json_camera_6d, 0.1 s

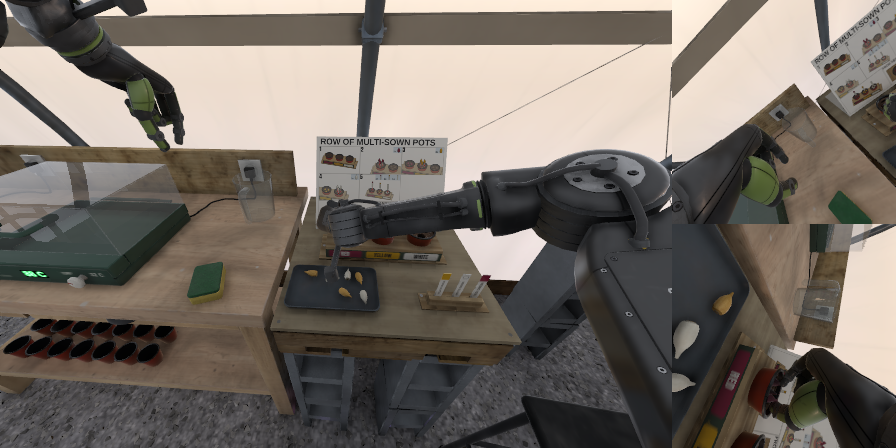R 24 9 614, 47 10 88, -83 -27 48, 13, tips 15 28 125, 15 67 125, 7 44 69, -10 41 61, -21 39 56. L -296 -151 401, 0 81 58, -6 58 -81, 12, tips 15 -28 125, 15 -66 125, 6 -44 74, -10 -40 66, -22 -39 59. Base. Camera 461, 0 -81 -59
{"right": {"position": [0.024, 0.009, 0.614], "rotation": [-0.287, 0.957, 0.041, -0.834, -0.271, 0.480], "gripper": 0.013, "thumb": [0.015, 0.028, 0.125], "index": [0.015, 0.067, 0.125], "middle": [0.007, 0.044, 0.069], "ring": [-0.010, 0.041, 0.061], "little": [-0.021, 0.039, 0.056]}, "left": {"position": [-0.296, -0.151, 0.401], "rotation": [0.998, 0.031, -0.046, -0.056, 0.583, -0.811], "gripper": 0.012, "thumb": [0.015, -0.028, 0.125], "index": [0.015, -0.066, 0.125], "middle": [0.006, -0.044, 0.074], "ring": [-0.010, -0.040, 0.066], "little": [-0.022, -0.039, 0.059]}, "base": [0.000, 0.000, 0.000]}

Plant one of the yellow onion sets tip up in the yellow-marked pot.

{"right": {"position": [0.024, 0.001, 0.602], "rotation": [-0.263, 0.964, 0.034, -0.857, -0.250, 0.450], "gripper": 0.013, "thumb": [0.015, 0.027, 0.125], "index": [0.015, 0.066, 0.125], "middle": [0.007, 0.044, 0.071], "ring": [-0.010, 0.041, 0.064], "little": [-0.021, 0.039, 0.058]}, "left": {"position": [-0.295, -0.151, 0.400], "rotation": [0.998, 0.031, -0.046, -0.056, 0.583, -0.811], "gripper": 0.012, "thumb": [0.015, -0.028, 0.125], "index": [0.014, -0.066, 0.125], "middle": [0.006, -0.044, 0.074], "ring": [-0.010, -0.040, 0.066], "little": [-0.022, -0.039, 0.059]}, "base": [0.000, 0.000, 0.000]}
